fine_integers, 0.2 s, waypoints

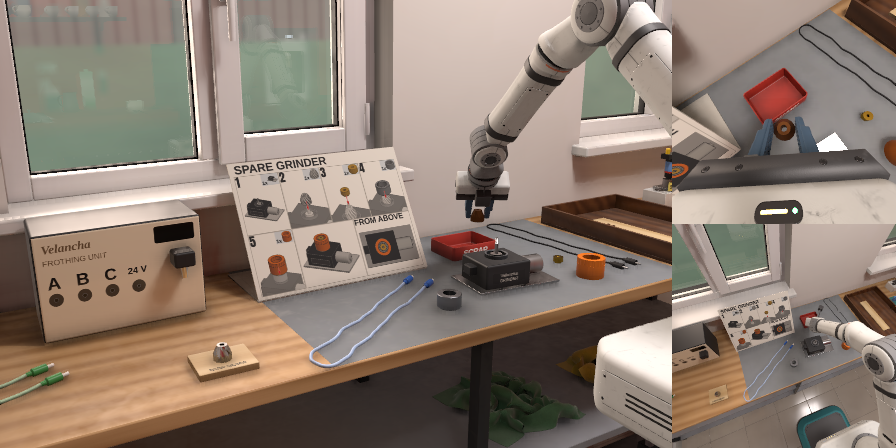R 750 -72 130, 53 -33 -78, -54 -84 0, 31. Base. Camera -434 893 525, 86 -44 -27, -46 -89 -2
74970,-7193,13007,26899,-7901,9446,3101,0,0,0

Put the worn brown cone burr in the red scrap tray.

79665,-8715,11563,26757,-7984,9578,2079,8,0,0
